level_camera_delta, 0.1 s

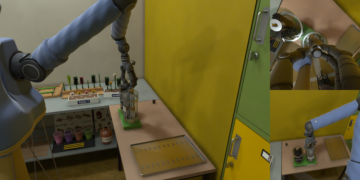R -51 522 1305, 11 99 -3, 68 -9 -72, 34, tips 0 -29 177, 15 28 178, -15 29 178. Base. Camera 1603, -1 39 92, 100 2 0

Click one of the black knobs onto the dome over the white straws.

R501491499500500500499t500500500i500500500m500499500 B500500500
